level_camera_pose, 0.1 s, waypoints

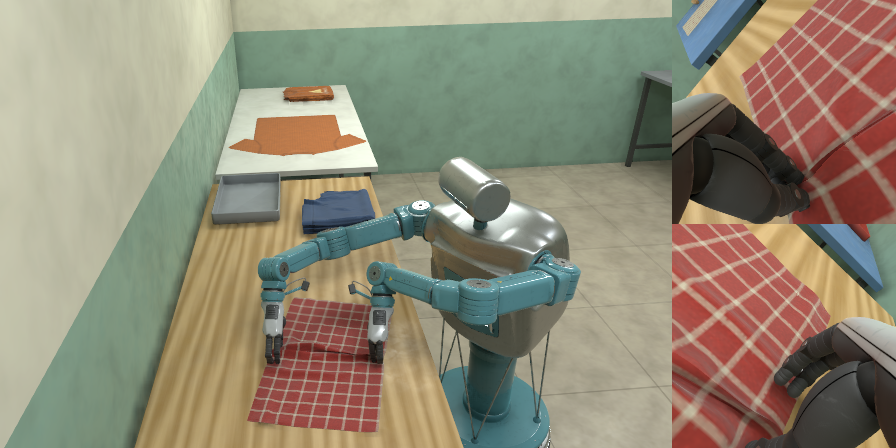R -179 996 1169, 1 100 0, -9 0 -100, 52, tips 15 13 125, 21 80 125, 4 80 126. L 85 1002 1146, 0 100 0, 9 0 100, 0, tips 14 -37 125, 20 -51 126, 3 -52 125. Base. Camera 1018, -1 46 89, 100 2 0
R455749542501600500491500400052t500500500i500500500m500500500 L521751537500600500509500600000t500500500i500500500m500500500 B500500500

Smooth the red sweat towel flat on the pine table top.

R455748542501600500491500400052 L521751537500600500508500600000t503481493i500512495m501506497
